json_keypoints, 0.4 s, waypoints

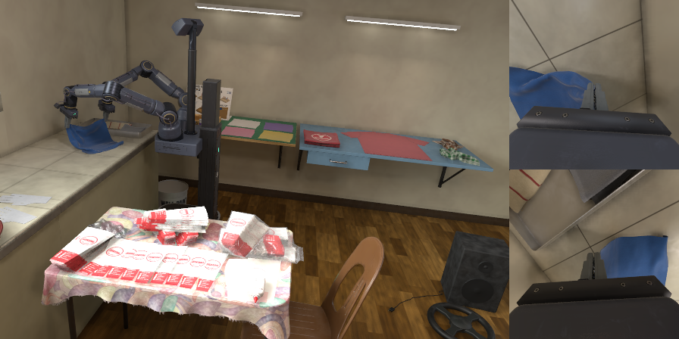R 532 52 140, 22 -18 -96, -86 43 -28, 2. L 663 278 138, 27 -8 -96, 86 -43 27, 2. Base. Camera -668 2417 823, 7 -93 -36, -99 -11 8
{"right": {"points": [505.4, 72.7, 254.8, 541.3, 47.0, 142.6, 522.6, 56.3, 136.7]}, "left": {"points": [631.2, 287.1, 253.5, 672.8, 273.1, 141.2, 654.0, 282.5, 135.2]}, "base": [0.0, 0.0, 0.000]}

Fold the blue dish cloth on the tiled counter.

{"right": {"points": [505.9, 83.5, 259.7, 536.2, 50.1, 148.1, 518.9, 58.7, 142.6]}, "left": {"points": [622.1, 281.0, 258.1, 667.1, 275.9, 146.5, 649.7, 284.6, 141.0]}}
